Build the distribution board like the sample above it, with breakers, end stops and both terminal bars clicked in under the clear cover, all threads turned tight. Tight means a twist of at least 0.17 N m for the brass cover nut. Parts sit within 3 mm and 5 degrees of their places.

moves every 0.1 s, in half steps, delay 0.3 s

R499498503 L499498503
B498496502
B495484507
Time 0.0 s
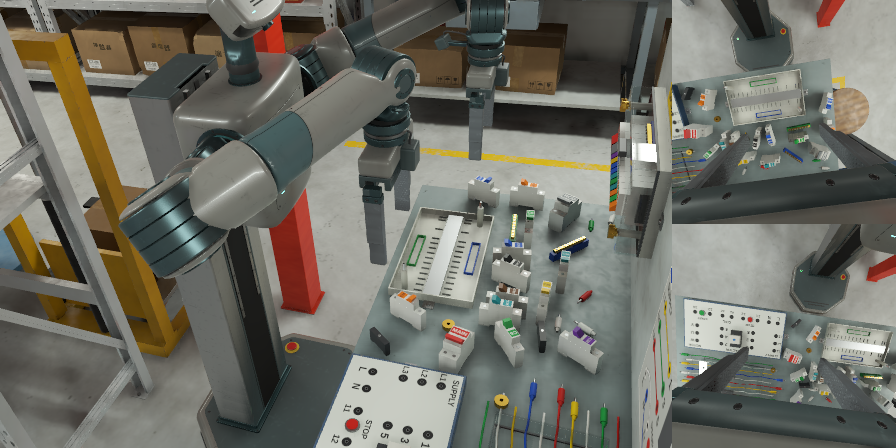C537 R507660453499600500534500594128e442608401 L559675544500600500533500594128e565622628

R496498500 L496498500 B490469513
B486457517
B484450520
B484449521
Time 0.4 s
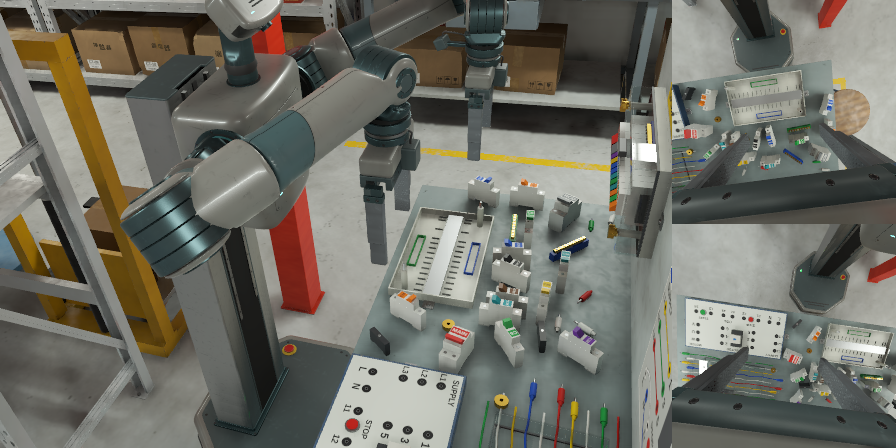C537 R507659451499600500532501595128e441608396 L556676543499600500531501595128e559622625

B485453519
B488463515
B493477510
hold
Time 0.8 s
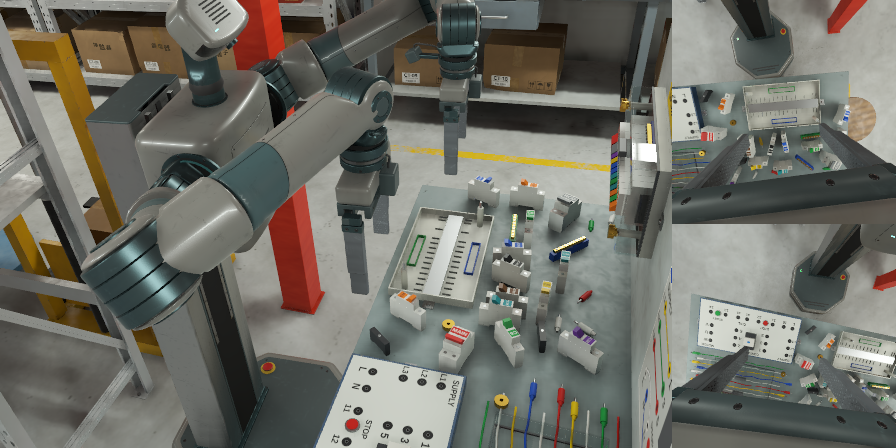C537 R497660434500600501526499597128e437608378 L541675530500600501525499597128e541622614

hold
hold
hold
hold
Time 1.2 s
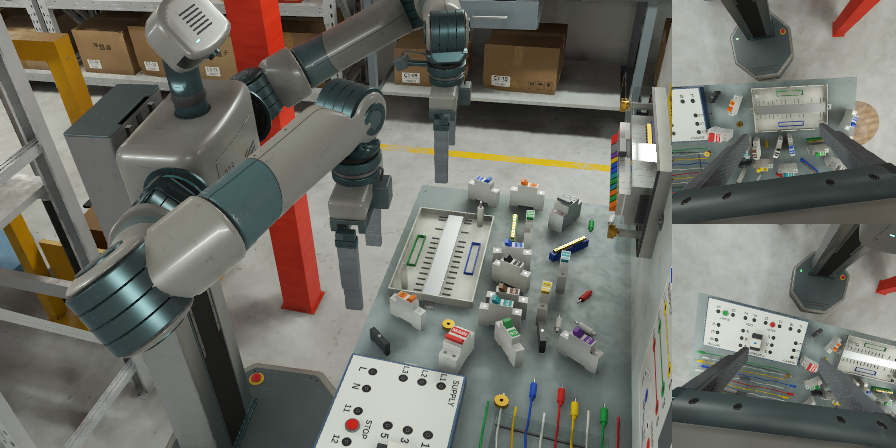C537 R497660432499600500524500597128e438608374 L539675528500600500524500597128e537622612

hold
hold
hold
hold
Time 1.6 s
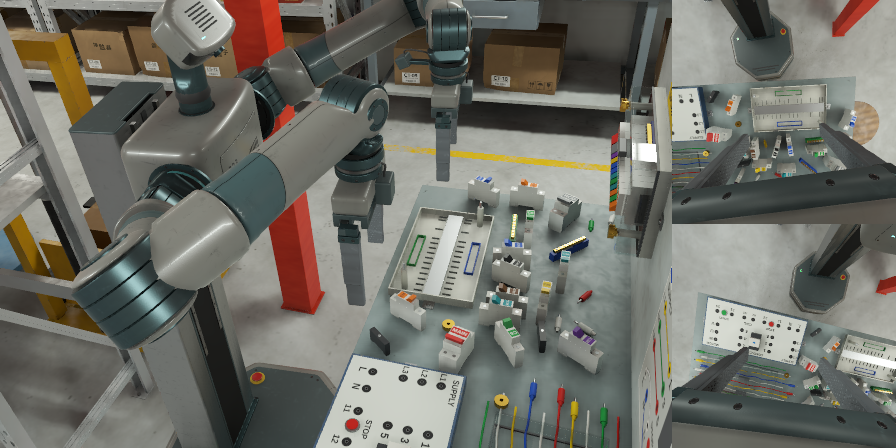C537 R497660432500600500524500597128e437608374 L539675528500600500524500597128e537622611

hold
hold
hold
R498514511500494500496 L511506513500488500500
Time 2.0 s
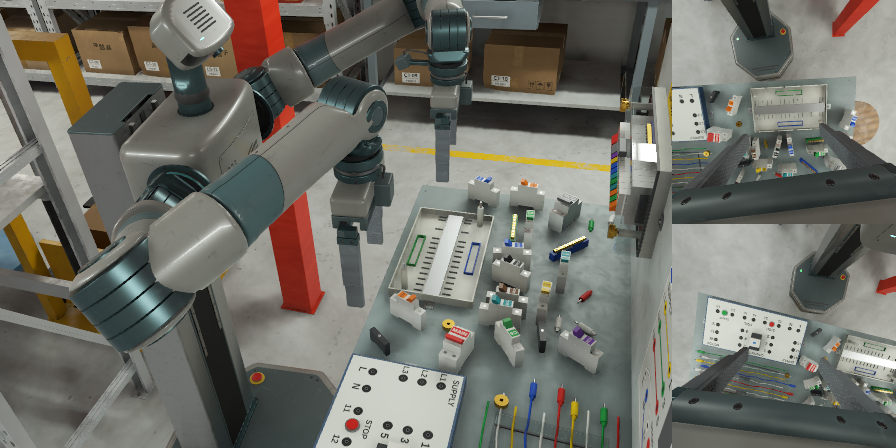C537 R497660432499600500524500597128e437608374 L539675528500600500524500597128e537622611

R500532523500486500486 L530518530500472500500
R502560542500476500500 L554532551500450500500
R501582557500468500490e544516505 L576544569500432500496
R502598565500462500500e557520510 L588552579500422500500
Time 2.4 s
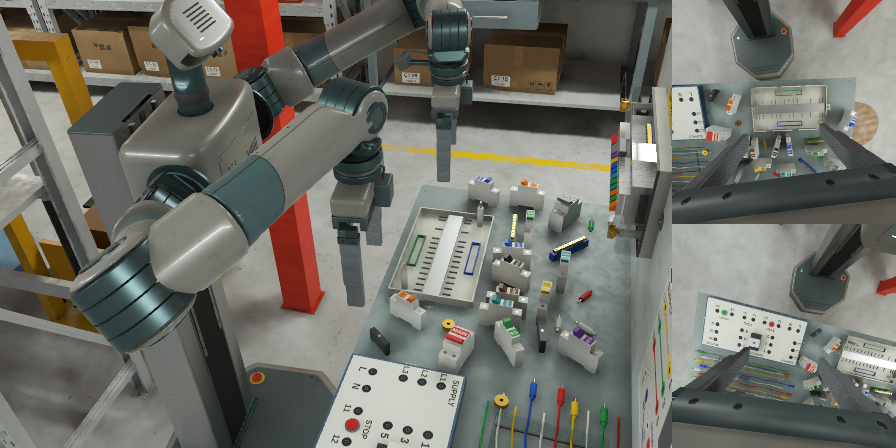C537 R497662433500600500521500598114e438609374 L541676529500600500518500598128e536623613

R502606570500458500490e567522514 L592556586500416500497
R500608572502456499500e574528518 L595556587499414498500
R500610572502456499489e580530522 L595554587501412497500
R500610570502456499500e586534527 L597556586501412497500
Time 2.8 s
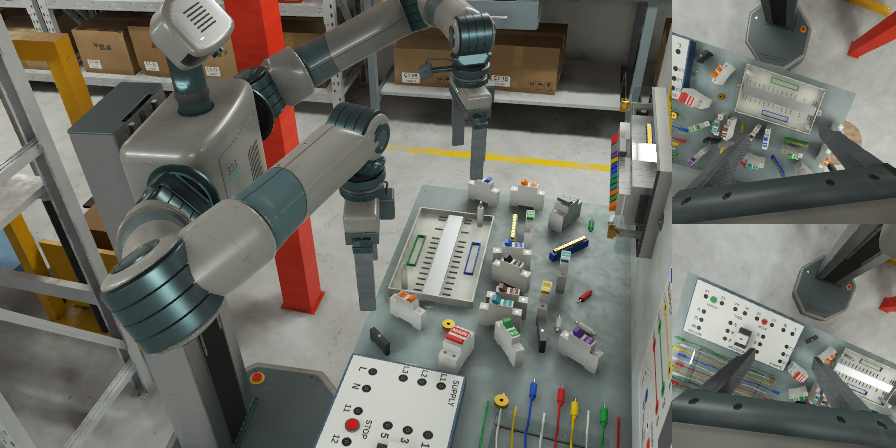C537 R498677443499600500501500600094e447612375 L555685541499600500475500597123e535628623

R500610570502456499491e589538530 L594556585501414497497
R500610570502458499500e594544537 L596556585501414497500
R501610568502458499493e595550540 L594556585501414497500
R501608561502462499500e589554542 L594556585501414497500
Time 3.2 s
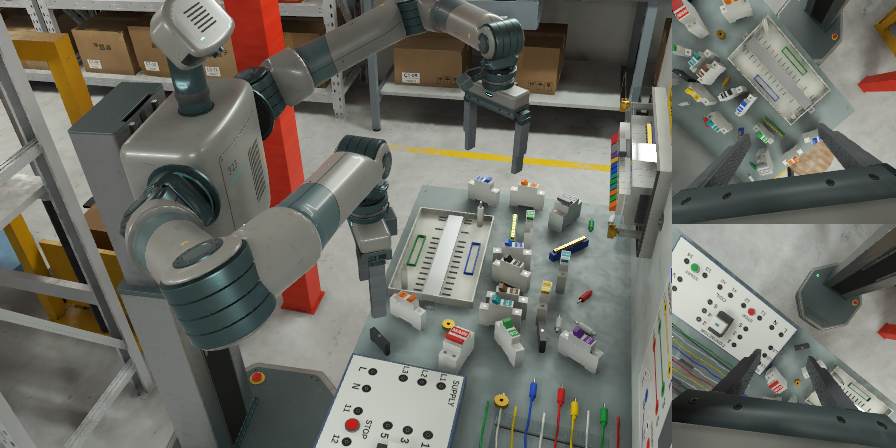C537 R498696455499600500475500597074e461617380 L571694556499600500431499572120e532634631

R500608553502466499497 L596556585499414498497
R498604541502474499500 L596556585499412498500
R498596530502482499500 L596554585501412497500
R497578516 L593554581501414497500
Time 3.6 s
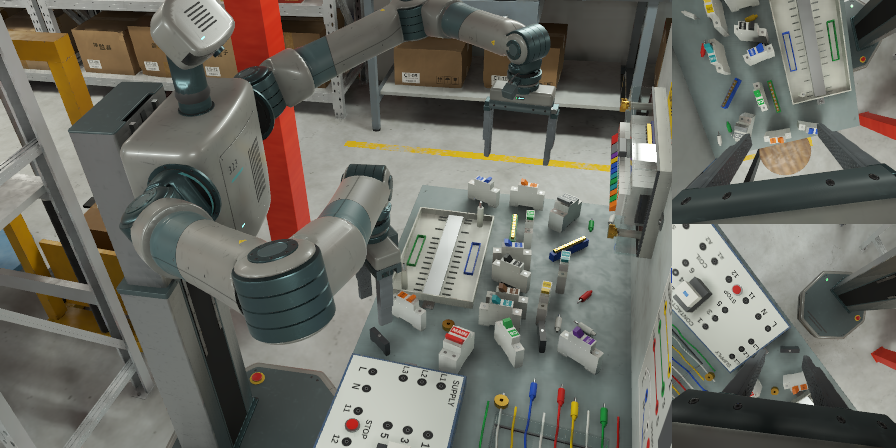C537 R499715465499600500454500589064e476625387 L588704570499600500404499529117e532639634

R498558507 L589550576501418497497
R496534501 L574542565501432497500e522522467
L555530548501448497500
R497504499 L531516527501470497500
